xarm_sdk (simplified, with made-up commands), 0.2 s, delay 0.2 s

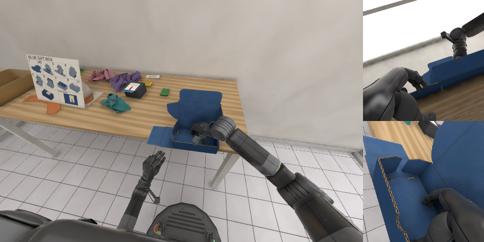R 467 -9 817, 0 0 -100, 79 61 0, 79, tips 15 1 125, 23 93 126, 6 96 125, -10 41 65, -22 39 59. L 368 166 754, 91 -41 7, 7 -2 -100, 52, tips 15 -13 124, 24 -80 125, 6 -80 125, -10 -40 66, -22 -39 60. Base. Head 10 45. Camera 97 14 1358, 66 12 -74, 17 -99 -1
right.set_servo_cartesian([466.7, -8.6, 816.6, 179.7, 0.0, 127.9])
right.set_gripper_position(697)
right.move_thumb(15.2, 1.1, 124.6)
right.move_index(23.4, 93.4, 125.6)
right.move_middle(6.2, 96.1, 124.6)
right.move_ring(-9.6, 40.8, 65.0)
right.move_little(-21.6, 39.2, 58.9)
left.set_servo_cartesian([367.7, 166.5, 754.2, -85.9, 0.4, -114.2])
left.set_gripper_position(456)
left.move_thumb(15.5, -13.2, 124.4)
left.move_index(23.7, -79.6, 125.4)
left.move_middle(6.2, -79.9, 125.2)
left.move_ring(-10.1, -40.2, 65.8)
left.move_little(-21.7, -38.6, 59.5)
base.move(0.0, 0.0, 0.0)
head.move(9.6, 44.8)

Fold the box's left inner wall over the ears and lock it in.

right.set_servo_cartesian([463.2, -11.9, 800.5, 179.8, 0.1, 127.9])
right.set_gripper_position(699)
right.move_thumb(14.9, 0.8, 124.8)
right.move_index(23.4, 93.0, 125.5)
right.move_middle(6.2, 94.0, 125.4)
right.move_ring(-9.6, 40.8, 64.2)
right.move_little(-21.5, 39.3, 59.0)
left.set_servo_cartesian([413.8, 167.1, 735.9, -85.9, 0.2, -114.2])
left.set_gripper_position(451)
left.move_thumb(15.4, -14.2, 124.5)
left.move_index(23.7, -79.3, 125.6)
left.move_middle(6.1, -80.2, 125.3)
left.move_ring(-10.2, -40.4, 65.7)
left.move_little(-21.4, -38.4, 59.5)
base.move(-0.1, -0.1, 0.0)
head.move(9.5, 44.7)
